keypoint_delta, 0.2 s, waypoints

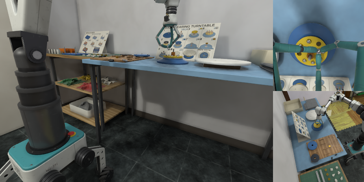R 195 29 843, 0 100 0, -51 0 86, 11, tips 0 -11 166, 11 6 166, -11 6 167. Base. Camera 879, 1 33 94, 100 -2 0

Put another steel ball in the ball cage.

R499525500495499509506499491t500505498i494496496m506496496 B500500500
